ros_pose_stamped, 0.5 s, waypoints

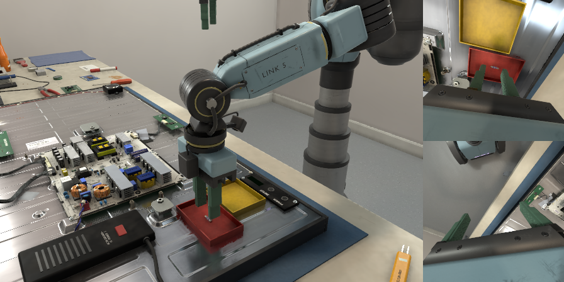R 414 81 1104, 0 0 -100, 0 100 0, 110. L 292 711 867, 1 -1 -100, -71 71 -1, 34. Camera 170 1226 1245, 19 -88 -43, -98 -20 -3
right_pose: {position: {x: 0.4138, y: 0.0812, z: 1.1035}, orientation: {x: 0.000, y: -1.000, z: 0.000, w: 0.000}}
right_gripper: {position: 0.1100}
left_pose: {position: {x: 0.2924, y: 0.7114, z: 0.8667}, orientation: {x: -0.382, y: 0.924, z: -0.006, w: 0.002}}
left_gripper: {position: 0.0340}

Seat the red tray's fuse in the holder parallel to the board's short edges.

right_pose: {position: {x: 0.4138, y: 0.0813, z: 1.1035}, orientation: {x: 0.000, y: -1.000, z: 0.000, w: 0.000}}
left_pose: {position: {x: 0.2903, y: 0.7126, z: 0.8487}, orientation: {x: -0.382, y: 0.924, z: -0.006, w: 0.002}}
left_gripper: {position: 0.0300}
